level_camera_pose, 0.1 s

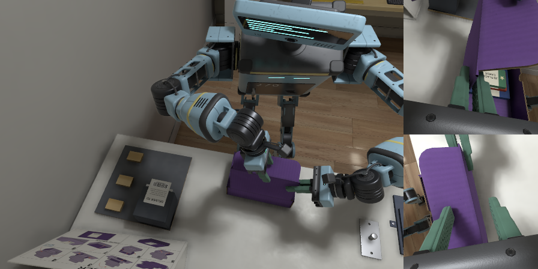R 139 743 358, 36 93 -11, -28 -1 -96, 49. L 217 821 336, -83 51 23, 27 1 96, 7. Base. Camera 1812, -6 83 55, 100 7 0
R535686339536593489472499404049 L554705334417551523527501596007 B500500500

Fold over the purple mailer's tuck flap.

R535692341536593490473500404050 L554705333416550522525500597000
